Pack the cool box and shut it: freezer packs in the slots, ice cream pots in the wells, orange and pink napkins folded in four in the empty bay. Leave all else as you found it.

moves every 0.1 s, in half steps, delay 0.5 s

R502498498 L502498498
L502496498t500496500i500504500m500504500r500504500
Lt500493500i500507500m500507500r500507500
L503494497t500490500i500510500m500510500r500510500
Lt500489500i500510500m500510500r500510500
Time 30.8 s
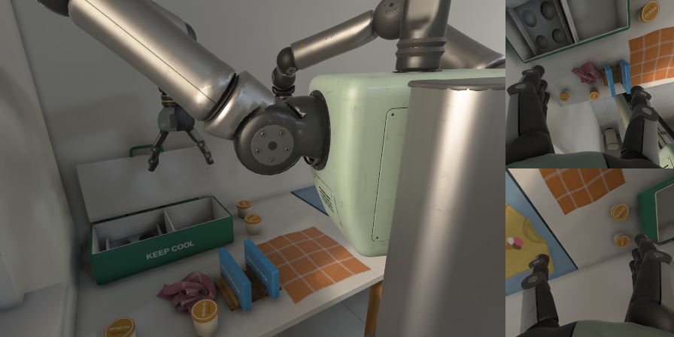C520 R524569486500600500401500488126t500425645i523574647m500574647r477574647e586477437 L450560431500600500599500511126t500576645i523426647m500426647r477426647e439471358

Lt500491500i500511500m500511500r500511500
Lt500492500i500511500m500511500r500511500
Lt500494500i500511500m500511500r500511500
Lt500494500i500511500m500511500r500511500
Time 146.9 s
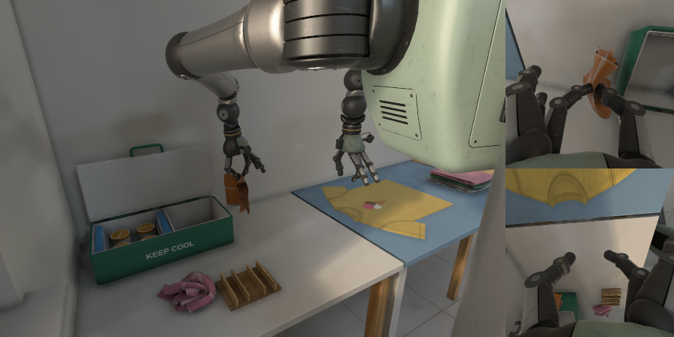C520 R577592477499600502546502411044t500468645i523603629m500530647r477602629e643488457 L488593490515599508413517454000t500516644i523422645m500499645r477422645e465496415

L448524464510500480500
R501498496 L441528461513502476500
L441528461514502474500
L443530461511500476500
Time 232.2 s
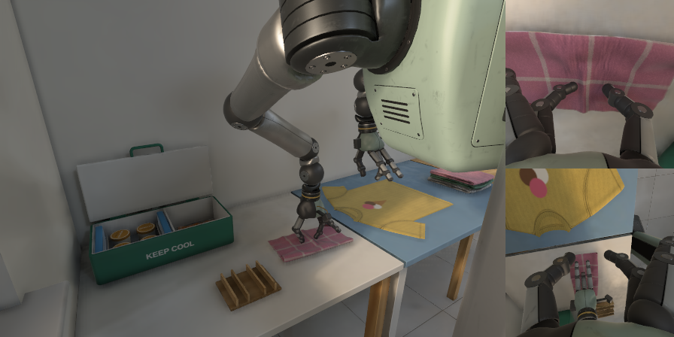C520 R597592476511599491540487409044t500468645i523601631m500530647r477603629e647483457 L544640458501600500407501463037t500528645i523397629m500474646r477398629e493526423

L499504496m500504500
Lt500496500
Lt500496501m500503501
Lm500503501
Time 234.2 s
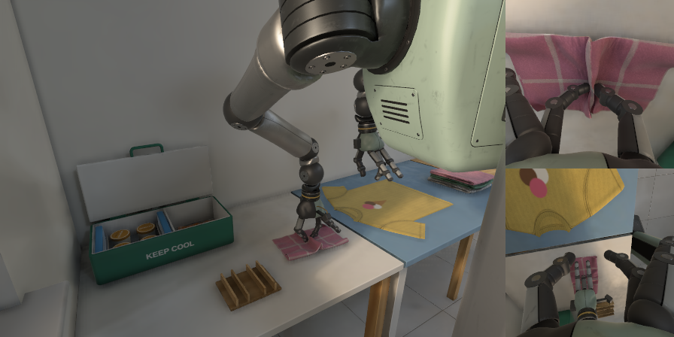C520 R597592476511599491540487409044t500468645i523601631m500530647r477603629e647483457 L544641458501600500407501463002t500514644i523397629m500494646r477398629e493526423

Li500506505r500508506
Li500506505r500506505
Li500507505r500507504
Li500507505r500507504
Li500506504r500507504
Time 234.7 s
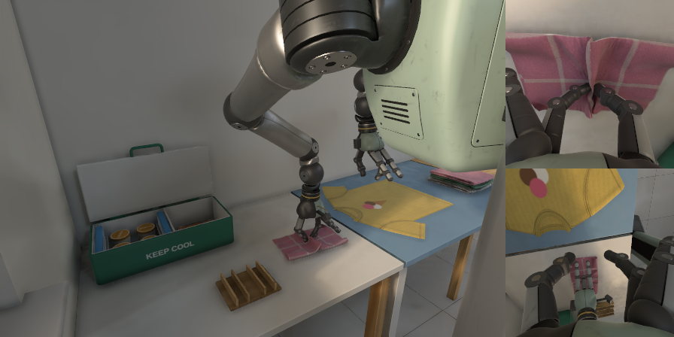C520 R597592476511599491540487409044t500468645i523601631m500530647r477603629e647483457 L544641459501600500407501463000t500514644i523399631m500496646r477399630e493526423

L499492496i500506504r500507504
L499468496r500507504
L500440498r500507504
L500420498i500501500r500505503
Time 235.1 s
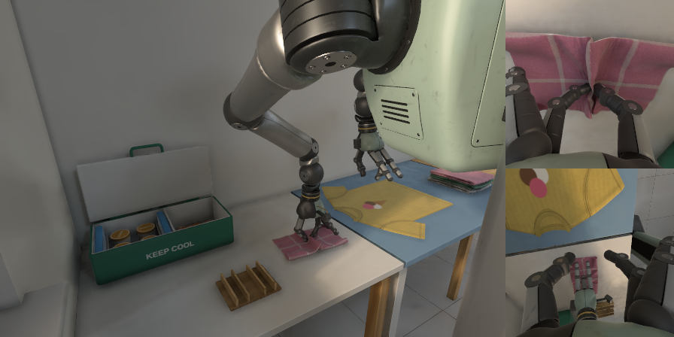C520 R597592476511599491540487409044t500468645i523601631m500530647r477603629e647483457 L544641458501600500407501463000t500513644i523407637m500496646r477407637e493526423

L500414498r500504502
L500412498r500502500e480452508
L500414498i500503501e484450509
L500412500i500504502e488448510
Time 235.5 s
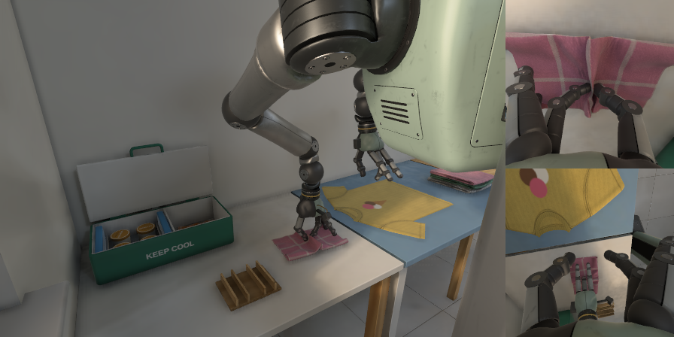C520 R597592477511599491540487409044t500468645i523601631m500530647r477603629e647483457 L544638458501600500407501463000t500513644i523414642m500496646r477417642e492525423

L491414502i500505502e486436509
L479420512500498500500i500504502e481430504
L460438522500498498500i500504501r500500501e476434497
L442458533501498496500i500502501e465450484
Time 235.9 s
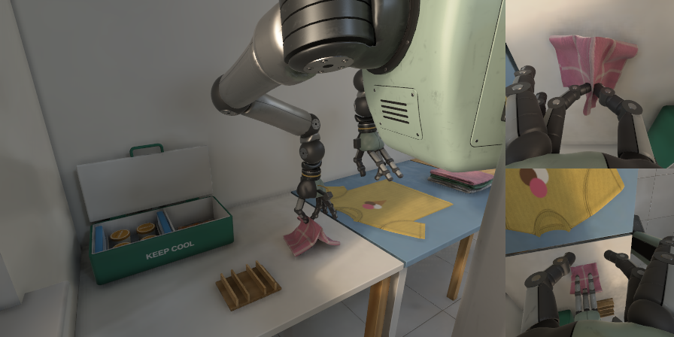C520 R597592476511599491540487409044t500468645i523601631m500530647r477603629e647483457 L544620458502600501407502463000t500513644i523415642m500496646r477422645e486516425

L430480538501496494500e460476477
L426490541501496494500r500501500e464486476
L424494541503496495500
L425494543503496495500
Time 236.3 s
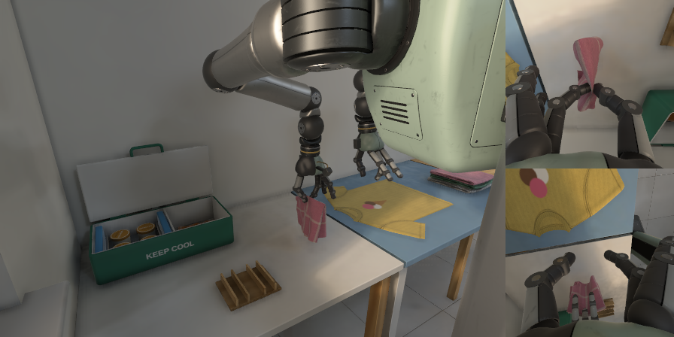C520 R597592477511599491540487409044t500468645i523601631m500530647r477603629e647483457 L542602460502600501407502462000t500513644i523420644m500496646r477422645e482502426

L428498538503496495500
L427492544503496495500
L426494541503498495500
L426494541503498495500
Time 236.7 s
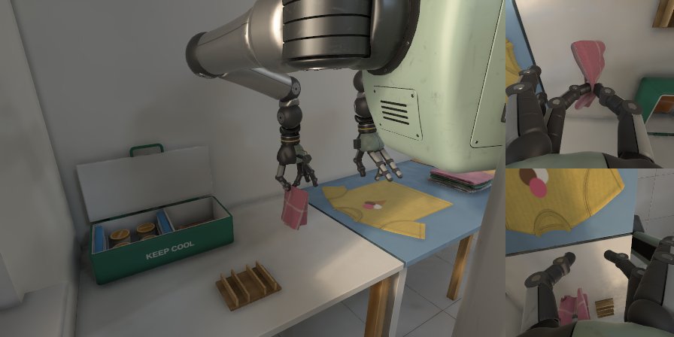C520 R597592476511599491540487409044t500468645i523601631m500530647r477603629e647483457 L528596468505600502408506460000t500513644i523422645m500496646r477422645e474495421

L428494542503496497500
L427492544503496497500
L437494536503496497500
L451496526503498497500
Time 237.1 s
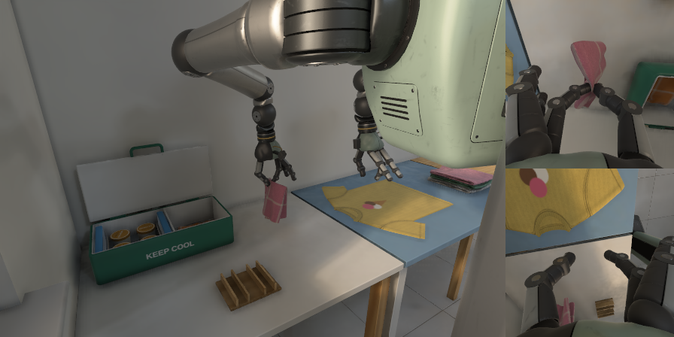C520 R596592476511599491540487409044t500468645i523601631m500530647r477603629e647483457 L511595478510599504410511458000t500513644i523422645m500496646r477423645e468494417

L470496516502498498500
hold
hold
hold
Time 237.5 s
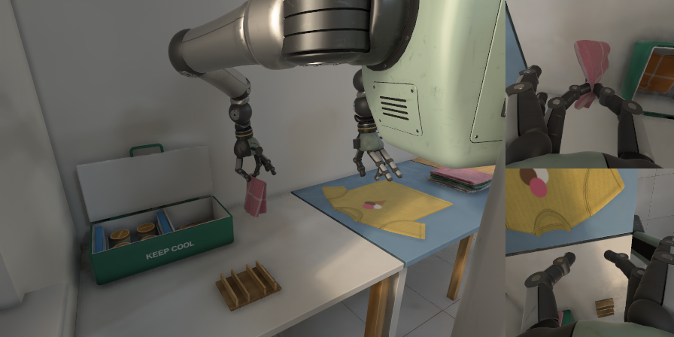C520 R596592476511599491540487409044t500468645i523601631m500530647r477603629e647483457 L495594488514599506411515456000t500513644i523422645m500496646r477423645e467494416

hold
hold
hold
hold
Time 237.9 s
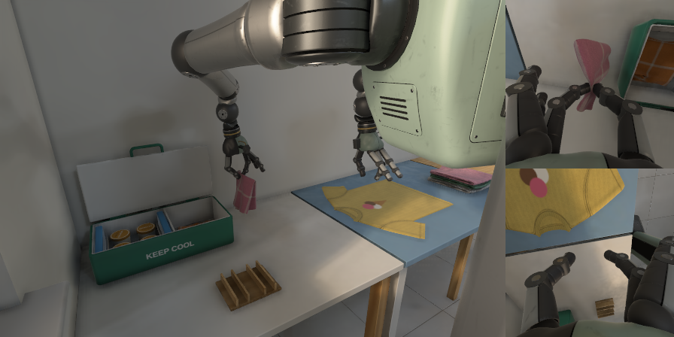C520 R596592476511599491540487409044t500468645i523601631m500530647r477603629e647483457 L487593492516598508413517455000t500513644i523422645m500496646r477423645e468494417

hold
hold
hold
hold
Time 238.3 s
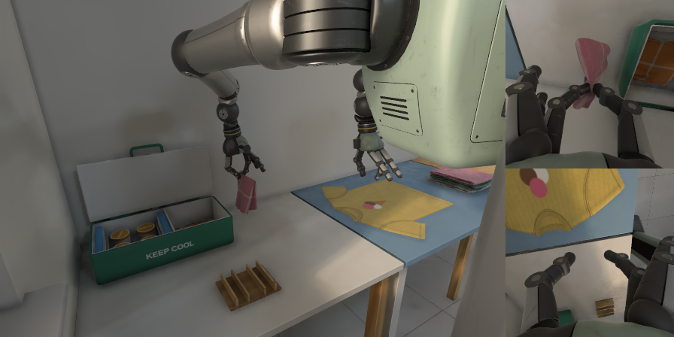C520 R596592476511599491540487409044t500468645i523601631m500530647r477603629e647483457 L487593492515599508412517455000t500513644i523422645m500496646r477423645e468494417

hold
hold
hold
hold
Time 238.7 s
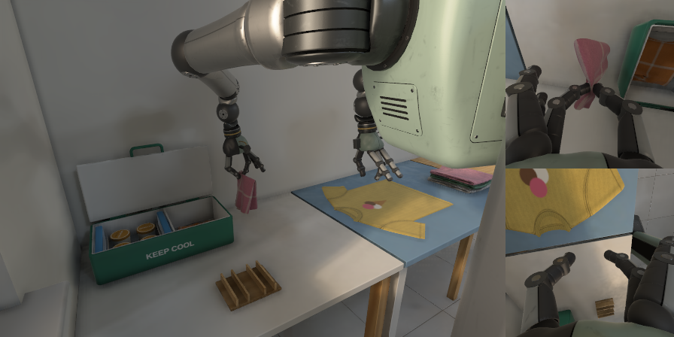C520 R596592476511599491540487409044t500468645i523601631m500530647r477603629e647483457 L487593492515599508412517455000t500513644i523422645m500496646r477423645e468494417

hold
hold
hold
hold
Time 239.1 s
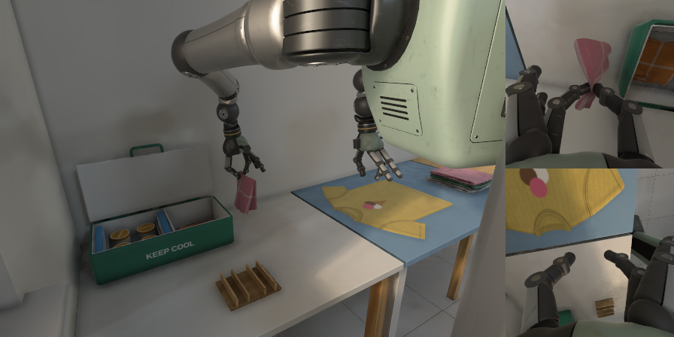C520 R596592476511599491540487409044t500468645i523601631m500530647r477603629e647483457 L487593492515599508412517455000t500513644i523422645m500496646r477423645e468494417

hold
hold
hold
L499498496500500498500
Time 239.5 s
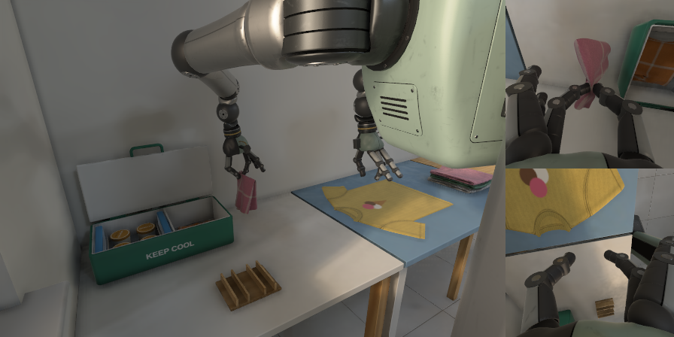C520 R596592476511599491540487409044t500468645i523601631m500530647r477603629e647483457 L487593492515599508412517455000t500513644i523422645m500496646r477423645e468494417

L484506486504500493500
L466514476507500485500
L449520469510500482500
L440524465511500478500
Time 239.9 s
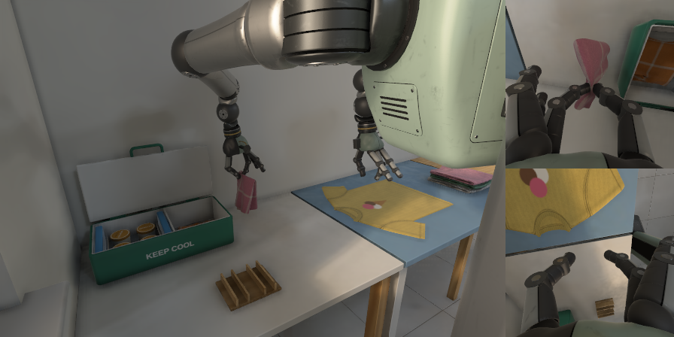C520 R596592476511599491540487409044t500468645i523601631m500530647r477603629e647483457 L487593492515599508412517455000t500513644i523422645m500496646r477423645e468494417

L440526465513500476500
L444526467513500478500
L446528468510500482500
L449528471507500485500
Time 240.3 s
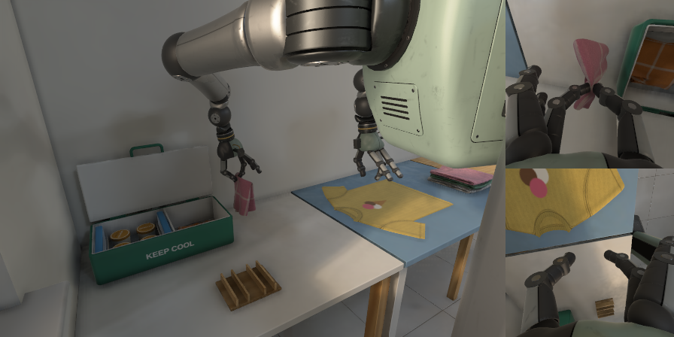C520 R597592477511599491540487409044t500468645i523601631m500530647r477603629e647483457 L482596489523597511414525456000t500513644i523422645m500496646r477423645e463496413

L453530472506500489500
L455534472504500493500
L456534474503500495500
L458534475503500497500
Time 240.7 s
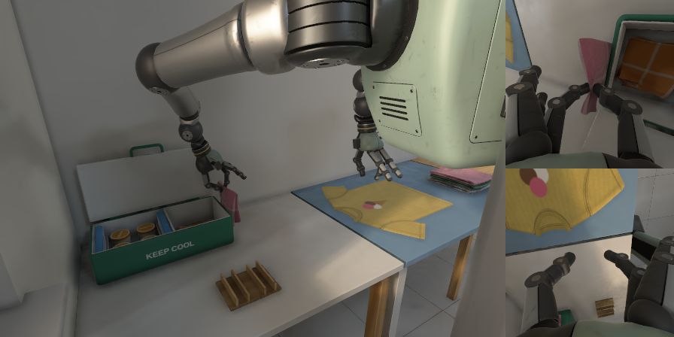C520 R596592476511599491540487409044t500468645i523601631m500530647r477603629e647483457 L469602483538590520420543459000t500513644i523422645m500496646r477423645e454501401

L458532475
L462530478500500502500
L464532476496500507500
L470530479496500511500
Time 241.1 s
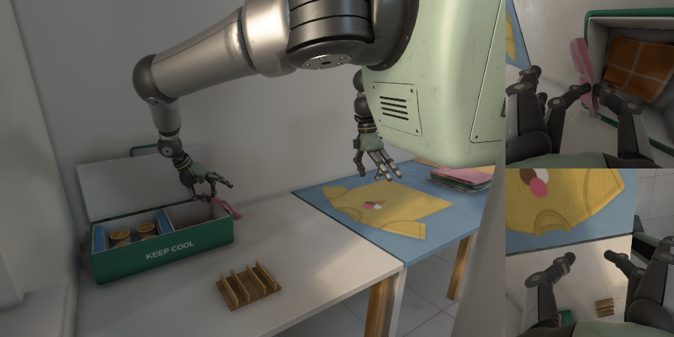C520 R596592476511599491540487409044t500468645i523601631m500530647r477603629e647483457 L458609477545586523423551461000t500513644i523422645m500496646r477423645e453507398

L477528485492500519500
L486524489486500526500
L491518492486500528500
L495514493488500526500
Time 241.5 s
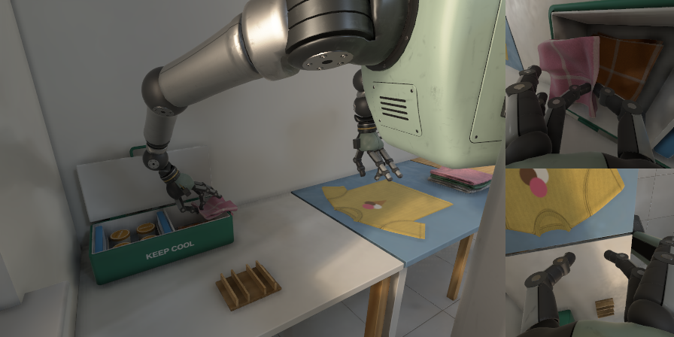C520 R596592476511599491540487409044t500468645i523601631m500530647r477603629e647483457 L448617472545586523424551461000t500513644i523422645m500496646r477423645e456513399

L499508494493500515500
hold
hold
hold
